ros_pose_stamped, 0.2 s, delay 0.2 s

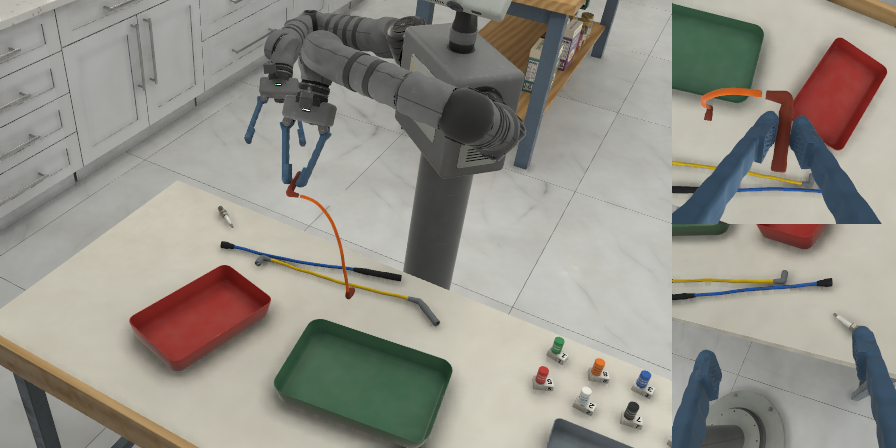R 456 -95 189, 26 70 -66, 92 -39 -5, 124. L 518 289 334, 32 42 -85, 80 -60 1, 12. Camera 873 1451 1167, -29 -74 -61, -95 32 6
right_pose: {position: {x: 0.4558, y: -0.0954, z: 0.1892}, orientation: {x: -0.766, y: -0.495, z: -0.329, w: 0.244}}
right_gripper: {position: 0.1240}
left_pose: {position: {x: 0.5183, y: 0.2887, z: 0.3339}, orientation: {x: -0.859, y: -0.432, z: -0.248, w: 0.121}}
left_gripper: {position: 0.0123}

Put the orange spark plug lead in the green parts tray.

right_pose: {position: {x: 0.4559, y: -0.0953, z: 0.1891}, orientation: {x: -0.767, y: -0.495, z: -0.329, w: 0.243}}
left_pose: {position: {x: 0.5002, y: 0.3949, z: 0.3414}, orientation: {x: -0.861, y: -0.433, z: -0.238, w: 0.122}}
left_gripper: {position: 0.0003}
